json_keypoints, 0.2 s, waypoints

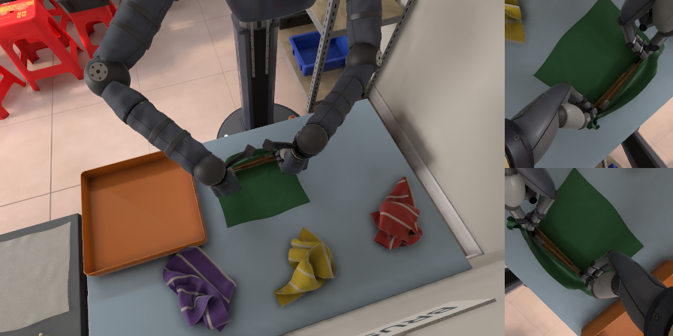R 420 -251 50, -77 0 -64, 62 26 -74, 0, tips 15 49 120, 23 53 124, 5 52 124, -10 43 56, -22 42 51. L 413 -76 50, -77 -1 -63, -62 22 75, 0, tips 16 -44 124, 23 -50 126, 6 -43 123, -10 -43 56, -22 -42 51. Base. Camera 829 -262 847, -44 10 -89, 28 96 -3
{"right": {"points": [512.5, -250.1, 126.5, 414.2, -253.3, 57.1, 426.5, -248.1, 42.3], "thumb": [15.3, 49.4, 120.2], "index": [23.4, 52.9, 124.4], "middle": [4.8, 52.3, 124.1], "ring": [-9.9, 42.9, 56.2], "little": [-21.6, 42.2, 50.5]}, "left": {"points": [505.5, -74.7, 125.8, 406.5, -73.3, 57.3, 418.9, -77.7, 42.2], "thumb": [16.1, -44.5, 123.6], "index": [22.9, -50.1, 125.6], "middle": [6.2, -43.2, 123.3], "ring": [-10.1, -43.2, 55.9], "little": [-21.8, -41.7, 51.1]}, "base": [0.0, 0.0, 0.000]}

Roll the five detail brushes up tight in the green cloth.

{"right": {"points": [521.5, -250.8, 120.8, 420.2, -253.8, 55.8, 431.9, -248.6, 40.4], "thumb": [18.0, 64.5, 112.3], "index": [20.6, 42.4, 119.5], "middle": [5.0, 42.2, 118.3], "ring": [-9.9, 42.7, 56.4], "little": [-21.2, 42.2, 50.4]}, "left": {"points": [513.9, -75.3, 120.8, 412.5, -73.9, 55.8, 424.4, -78.2, 40.3], "thumb": [18.8, -69.6, 111.0], "index": [19.3, -34.8, 118.5], "middle": [4.0, -34.1, 117.4], "ring": [-10.2, -43.4, 55.5], "little": [-21.1, -41.0, 51.4]}}
